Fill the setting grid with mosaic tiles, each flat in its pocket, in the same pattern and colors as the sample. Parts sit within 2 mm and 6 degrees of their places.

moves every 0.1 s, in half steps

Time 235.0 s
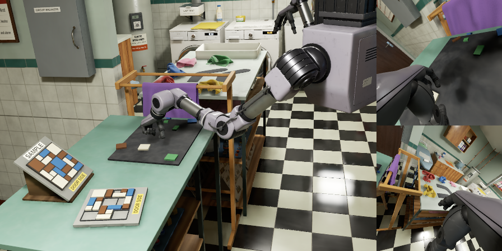C524 R613600758500600500439500579096t515488623i526605624m505606625r484606622l460602603e642616695 L450688653506600498568494427024t515481609i523427610m505457574r489460566l473462560e525650586

B501500500
B509501497
B522502491
B536503484
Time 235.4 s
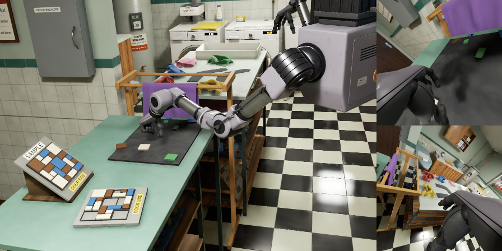C524 R612600763500600500440500580096t515488623i526605624m505606625r484606622l460602603e640616697 L447688660506600498566494425024t515481609i523427610m505457574r489460566l473462560e522650590

B548504479
B555505477
B559505475
B557504476
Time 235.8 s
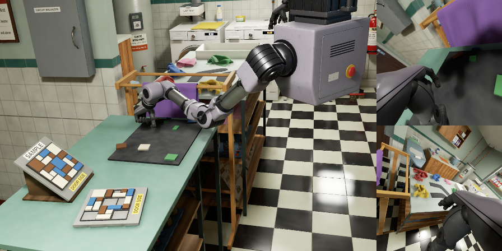C524 R610600781500600500446500584096t515488623i526605624m505606625r484606622l460602603e634616713 L438688690506600498561494421024t515481609i523427610m505457574r489460566l473462560e508650613

B551504478
B541503482
B526502488
B511501495
